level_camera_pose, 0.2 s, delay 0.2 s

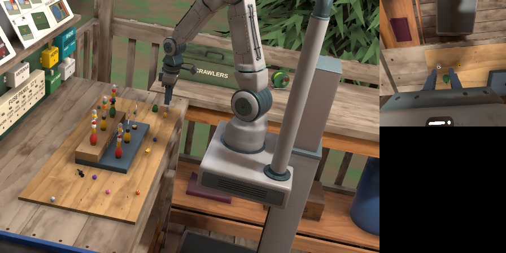R 22 795 1640, 0 100 -1, -16 -1 -99, 30. Base. Camera 865, 7 48 87, 99 -14 0
R505699660500600499484499401030 B500500500

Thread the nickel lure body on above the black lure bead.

R507702662500600500484500401030
